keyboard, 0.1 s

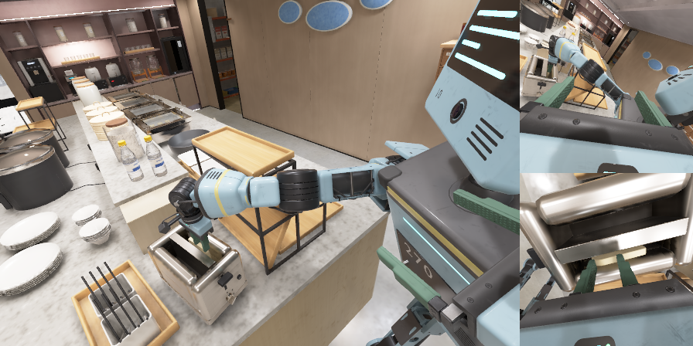R -260 588 563, -5 100 5, -76 -7 65, 37. L 175 238 220, -35 7 93, 87 -35 35, 110. Camera 1639, -6 52 85, 99 12 0

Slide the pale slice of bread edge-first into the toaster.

R> r2 x2
